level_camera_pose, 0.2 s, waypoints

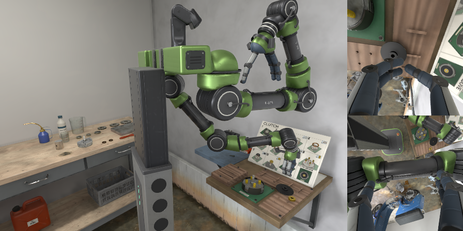R 311 89 783, 0 100 0, 93 0 36, 126, tips 0 -75 146, 12 74 147, -12 74 147. L 605 638 1038, -1 100 -1, 78 2 62, 2, tips 0 8 138, 12 -12 142, -12 -12 142. Base. Camera 1576, -1 27 96, 100 4 0
R578522446500600500593500536126t500500500i500500500m500500500 L651659510499600499578502562002t500500500i500500500m500500500 B500500500

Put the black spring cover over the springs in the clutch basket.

L651659510498600499578502562017t500508507i500496504m500496504
